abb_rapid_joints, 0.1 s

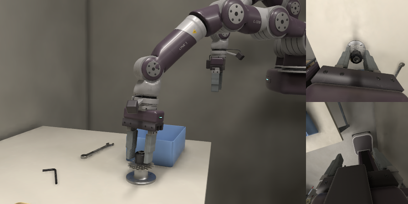R joints -42 14 37 90 0 38 42, 344 68 207, 0 0 -100, 0 -100 0, 94. L joints 44 77 -2 56 -4 43 -138, 463 594 66, 4 11 -99, 99 -13 3, 42. Torso joints 823. Camera 206 1208 308, 34 -93 -15, -94 -35 3
T_ROB_R: MoveAbsJ [-42.1,14.3,37.2,90.3,0.0,38.3,42.0], vmax, fine, tool0;
T_ROB_R: g_MoveTo 94.0;
T_ROB_L: MoveAbsJ [43.9,77.1,-2.2,55.8,-4.4,43.1,-138.4], vmax, fine, tool0;
T_ROB_L: g_MoveTo 41.6;
Set_torso [823.2];

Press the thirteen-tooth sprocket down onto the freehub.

T_ROB_L: MoveAbsJ [43.9,77.8,-2.1,55.2,-4.5,42.9,-138.4], vmax, fine, tool0;
